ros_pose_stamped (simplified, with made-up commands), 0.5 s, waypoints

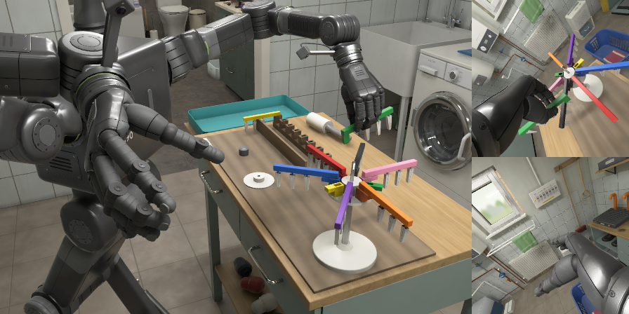R 421 -376 507, 91 4 -42, 8 -99 8, 96, tips 15 -12 123, 21 106 124, 4 106 125, -13 107 122, -28 104 102. L 467 294 291, 8 9 -99, -65 76 2, 7, tips 16 -35 125, 21 -58 126, 4 -56 125, -13 -53 122, -28 -53 110. Base. Camera 617 -690 724, -38 80 -47, 91 41 -3
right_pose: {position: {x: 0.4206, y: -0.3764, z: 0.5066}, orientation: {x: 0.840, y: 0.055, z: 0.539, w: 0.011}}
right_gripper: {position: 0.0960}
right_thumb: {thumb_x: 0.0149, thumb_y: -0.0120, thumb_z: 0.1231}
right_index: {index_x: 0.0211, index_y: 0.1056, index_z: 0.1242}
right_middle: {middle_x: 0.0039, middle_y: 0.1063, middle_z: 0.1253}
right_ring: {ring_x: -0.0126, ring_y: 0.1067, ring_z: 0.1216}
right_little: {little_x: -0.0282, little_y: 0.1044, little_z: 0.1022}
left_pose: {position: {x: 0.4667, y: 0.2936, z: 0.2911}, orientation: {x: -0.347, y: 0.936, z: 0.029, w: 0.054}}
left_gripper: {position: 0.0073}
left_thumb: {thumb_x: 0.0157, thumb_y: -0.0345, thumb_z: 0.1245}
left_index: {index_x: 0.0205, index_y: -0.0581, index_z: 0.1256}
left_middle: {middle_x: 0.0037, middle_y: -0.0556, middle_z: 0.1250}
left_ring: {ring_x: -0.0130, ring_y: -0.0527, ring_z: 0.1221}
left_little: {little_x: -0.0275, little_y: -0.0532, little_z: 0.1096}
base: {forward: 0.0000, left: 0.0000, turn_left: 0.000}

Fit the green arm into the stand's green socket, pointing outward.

right_pose: {position: {x: 0.4219, y: -0.3772, z: 0.5064}, orientation: {x: 0.841, y: 0.055, z: 0.539, w: 0.010}}
left_pose: {position: {x: 0.5396, y: 0.2024, z: 0.2974}, orientation: {x: -0.036, y: 0.999, z: 0.005, w: -0.017}}
left_gripper: {position: 0.0000}
left_thumb: {thumb_x: 0.0141, thumb_y: -0.0457, thumb_z: 0.1213}
left_index: {index_x: 0.0209, index_y: -0.0521, index_z: 0.1233}
left_middle: {middle_x: 0.0041, middle_y: -0.0523, middle_z: 0.1234}
left_ring: {ring_x: -0.0127, ring_y: -0.0511, ring_z: 0.1215}
left_little: {little_x: -0.0275, little_y: -0.0531, little_z: 0.1096}
